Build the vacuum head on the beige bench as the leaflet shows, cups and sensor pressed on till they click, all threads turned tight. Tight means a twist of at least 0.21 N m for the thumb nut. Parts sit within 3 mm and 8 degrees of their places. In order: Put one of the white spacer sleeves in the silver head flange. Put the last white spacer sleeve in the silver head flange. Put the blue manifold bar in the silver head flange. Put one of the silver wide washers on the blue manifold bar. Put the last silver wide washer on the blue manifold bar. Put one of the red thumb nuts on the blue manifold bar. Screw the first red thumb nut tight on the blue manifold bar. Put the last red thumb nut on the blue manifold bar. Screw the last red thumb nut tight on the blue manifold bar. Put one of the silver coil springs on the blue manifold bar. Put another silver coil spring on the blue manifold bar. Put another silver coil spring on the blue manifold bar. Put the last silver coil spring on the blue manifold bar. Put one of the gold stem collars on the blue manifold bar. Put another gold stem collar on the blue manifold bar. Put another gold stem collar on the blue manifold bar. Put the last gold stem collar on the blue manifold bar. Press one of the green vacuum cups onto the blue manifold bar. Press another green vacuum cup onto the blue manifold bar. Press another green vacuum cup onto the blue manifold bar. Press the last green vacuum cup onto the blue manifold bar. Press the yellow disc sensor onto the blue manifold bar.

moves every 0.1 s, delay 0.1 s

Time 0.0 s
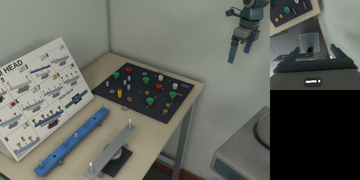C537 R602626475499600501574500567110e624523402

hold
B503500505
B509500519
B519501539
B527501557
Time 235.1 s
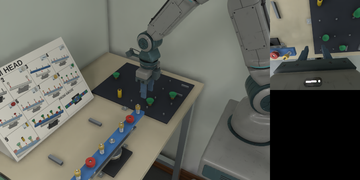C537 R513660457500600499552501586046e559534421

R511530530
R507523519
R504516510
hold
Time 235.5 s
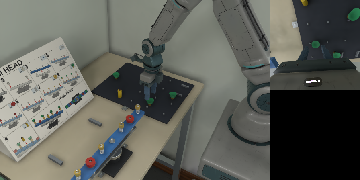C537 R516671468500600499552501585046e551540430

hold
R500500500
hold
hold
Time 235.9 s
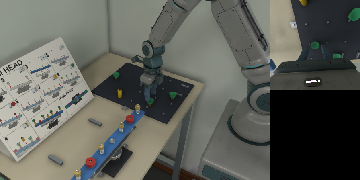C537 R517672468499600499552501586046e550541432

R500504500
R501509500
R501514500
R501515500
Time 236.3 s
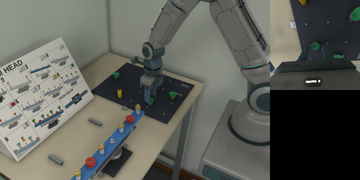C537 R517675468500600499552501585046e549542432

R500513500
R500510500
R500507501
hold
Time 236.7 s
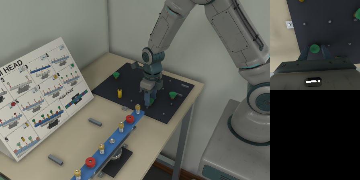C537 R517679468500600499552501585046e546545435

R500501500
hold
R500500499500501501460
R500500500500501501460
R500500500500500500460
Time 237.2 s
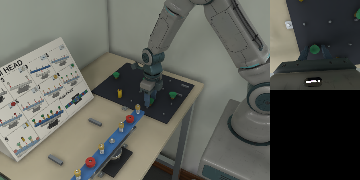C537 R517680468499600499552501585040e546546436

hold
hold
hold
R500490500
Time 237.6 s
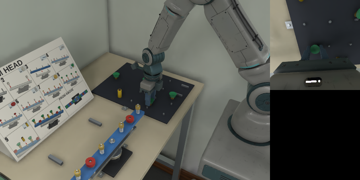C537 R517680468499600499552501585031e546546436

R499478498
R496462492
R492453485
R486450475
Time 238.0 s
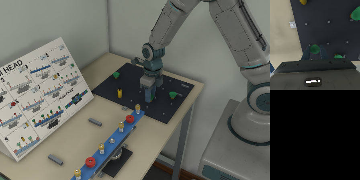C537 R516672467499600499552501585031e550541431

R483455467
R479462460
R477469456
R475475453
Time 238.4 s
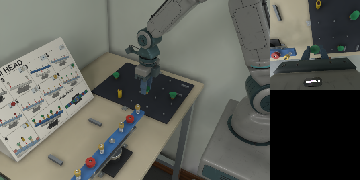C537 R510654455499600499552501585031e561533419

R474480451
R473484449
R472487448
R472489448e493504479
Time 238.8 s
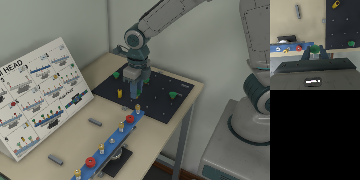C537 R500645435499600499552501585031e564531411

R472491448
R473493447
R473493447
R473493448
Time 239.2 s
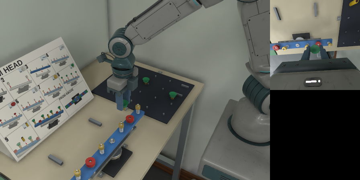C537 R489641414500600499552501585031e561533403

R472493448
R472493447499500499500
R472493447
R472493447
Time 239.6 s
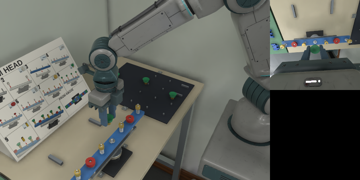C537 R478638393500600499552501585031e555537395

R473494448
R473497448
R474503450
R479514458
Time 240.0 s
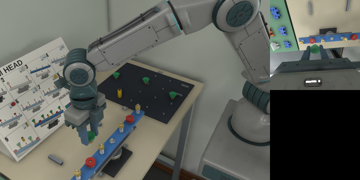C537 R467636372501600498552501585031e547545387

R485522471
R492522486e490515487
R497517495
R500509500
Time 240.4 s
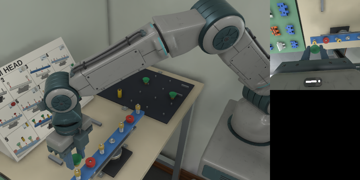C537 R461643359501600498552501585031e540554380

hold
hold
hold
R500500500
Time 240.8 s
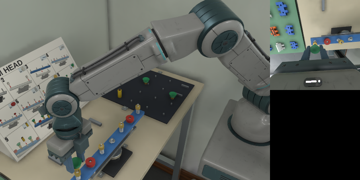C537 R461645359501600498552501585031e539554379

R500501500
R500503500
R500505500
R500506500
R500506500
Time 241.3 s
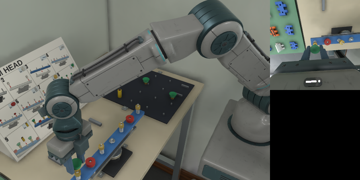C537 R461647359501600498552501585031e539555379

R500506500
hold
hold
R501500501
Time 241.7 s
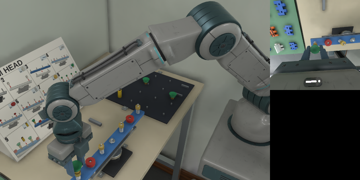C537 R461648359501600498552501585031e538556378

hold
hold
R500504500
R500508500
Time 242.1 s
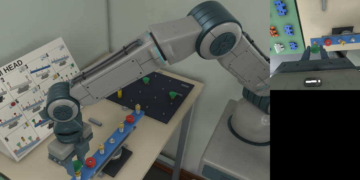C537 R461648359501600498552502585031e539555379

R500511500
R500513500
R500514500
R500512501
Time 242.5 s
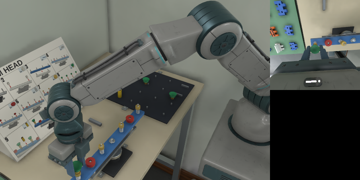C537 R461649359500600497552503585032e538555378

R500509501
R500505501
R500501501
R500499501
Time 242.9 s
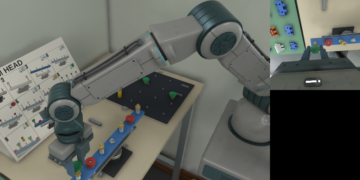C537 R461649359500600497552503585031e539555379

hold
R500498501
hold
hold
R500500500500500500500
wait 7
R500500500500500500510
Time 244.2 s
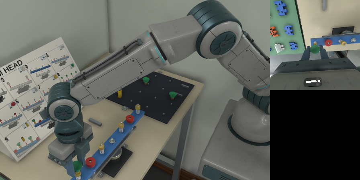C537 R461649359500600497552503585031e539555379

hold
hold
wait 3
R501490502501500499500
R503478505
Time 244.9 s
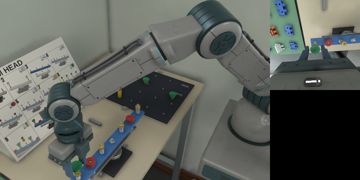C537 R461649359500600497552503585041e539555379

R509467514
R518465525
R525471537
R530483544500500500504
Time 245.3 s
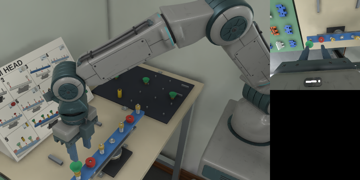C537 R465636366500600498552502585041e544549382

R532495547
R533502548
R533506548
R533509548
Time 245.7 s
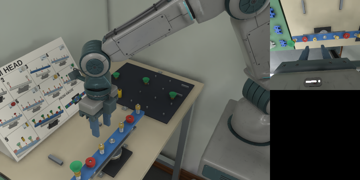C537 R478635384500600498552502585041e555538392

R533510547501500500500
R533511547
R533511547
R532511547
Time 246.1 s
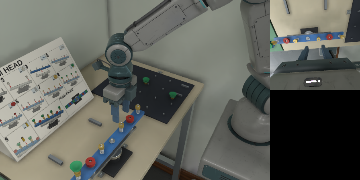C537 R491639403500600498552502585045e563532400

R532510547
R533510547
R533511547
R533511547e509497511
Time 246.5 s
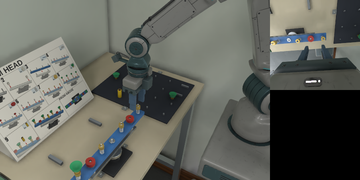C537 R504643422499600499552502585045e569529407

R532511547
R533511546
R533511547
R533511548
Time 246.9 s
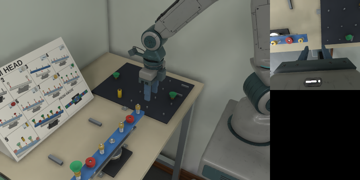C537 R517648441499600499552501585045e572528412

R532511547
R532512547
R532514546
R532517545
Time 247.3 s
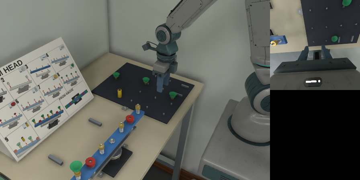C537 R529653460499600499552501585045e572529419

R530522543
R527528539
R520533530
R514534519
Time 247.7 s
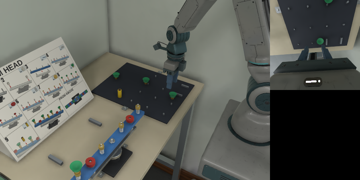C537 R541662477500600499552501585045e567532430

R507527509501499501500
R503518503
hold
hold
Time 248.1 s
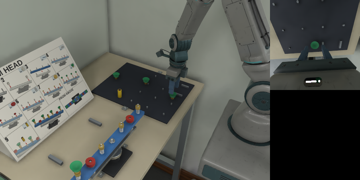C537 R543672480499600500552501586045e562538440

R499500500
R500500500
hold
R500502500
R500506500
R500511500e490507506
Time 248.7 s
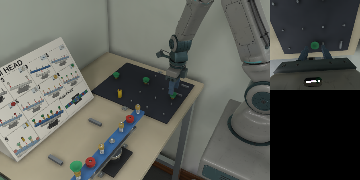C537 R543672480499600500552501586045e561538440

R500515500e489509508
R500515500e491509510
R500513500e495508510
R500508500e496505507
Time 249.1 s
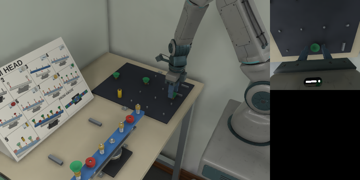C537 R543678480499600500552501586045e558541443

R500505500e498503504
R500502500e499502502
Re500501501
hold
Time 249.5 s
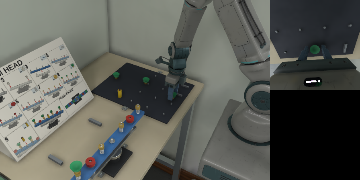C537 R543680480499600500552501586045e556542445

R500500500500500499460
R500500500500500499460
R500500500500500500466
hold
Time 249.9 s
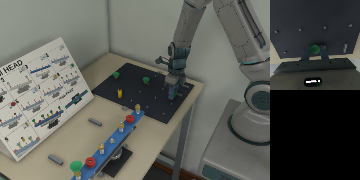C537 R543680480500600500552500586032e556543445

hold
hold
R499490499
R498479498
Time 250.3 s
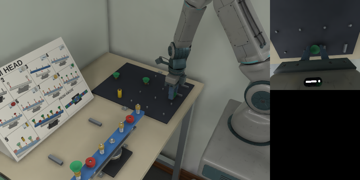C537 R543680480499600500552500586032e556542445

R494464492
R489456484
R482455475
R478460468
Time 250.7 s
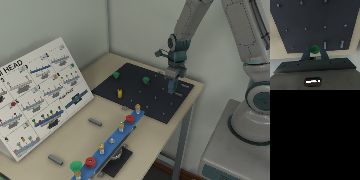C537 R541668477499600500552501586032e562536435

R473467463
R470472460
R468478457
R468482456
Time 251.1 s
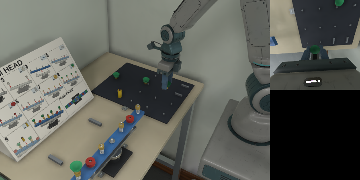C537 R531654463499600500552500586032e570529421

R468486455499501499500
R467488454
R467489454
R467490454
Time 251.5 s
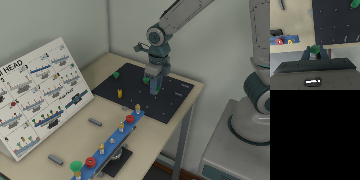C537 R518648445500600499552500585032e572528413

R467490453
R467491453
R467490454
R467490454
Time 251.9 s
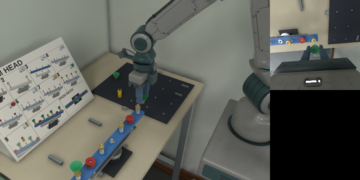C537 R505643426500600499552500585032e569529408

R467490454
R467490453
R467490454
R467491454e482512478
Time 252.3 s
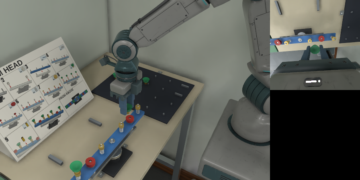C537 R492639407500600499552501585032e564532401

R467496454
R469502455
R475512465
R483520477
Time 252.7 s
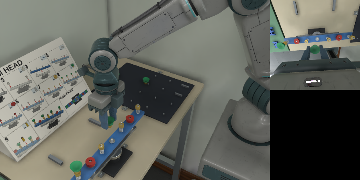C537 R479637389501600499552501585032e556537393

R491521489
R497516496
R500508500
hold
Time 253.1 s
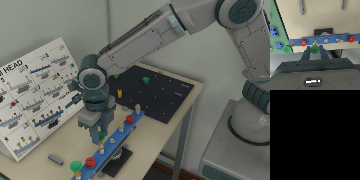C537 R474645382501600499552501585032e550542389

hold
hold
R500501501
R500502501
R500504500
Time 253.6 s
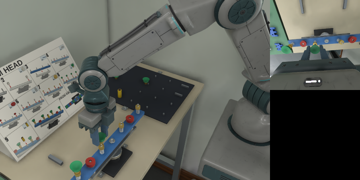C537 R475646382500600499552501585032e549542389

R501505500
R501506500
R500506500
R500505500
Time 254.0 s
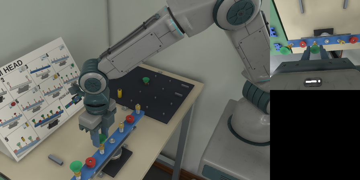C537 R475647382500600499552501585032e549543389

hold
hold
R500504500
R500508500
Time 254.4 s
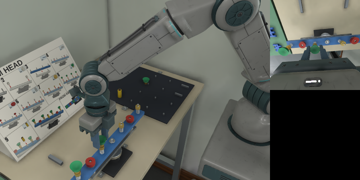C537 R475649382500600499552501585032e548543388

R500511500
R500513500
R500514500
hold
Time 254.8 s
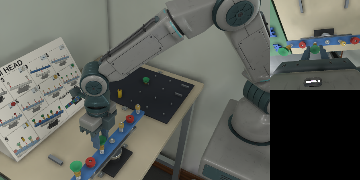C537 R475649382500600499552501585032e548543388

R500509500
R500505500
R500502500
R500499500
hold
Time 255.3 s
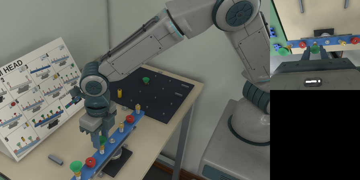C537 R475649382500600499552501585032e548543388

hold
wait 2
R500498501500500499510
hold
R500499500
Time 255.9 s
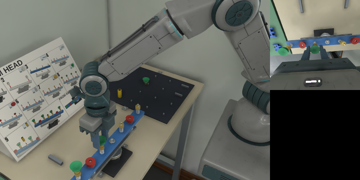C537 R475649382500600499552501585040e548543389

hold
hold
hold
hold
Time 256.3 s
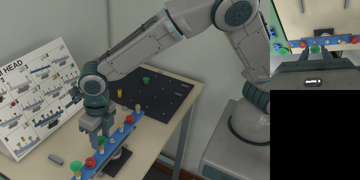C537 R475649382501600499552501585042e548543389

R500490502
R501480505
R505469518
R511468531
R514477545
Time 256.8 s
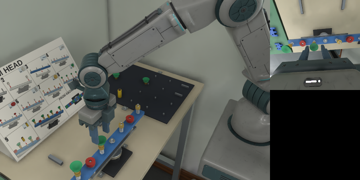C537 R475642385501600499552501585042e551541391

R517491553500500500504
R517504556
R518510556
R518514555500500500500
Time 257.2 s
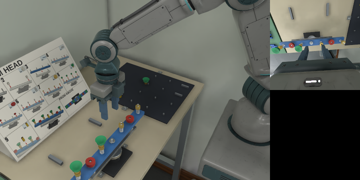C537 R481637405500600499552501585046e557535399

R518516555e500499515
R517517554
R517517553
R517517554
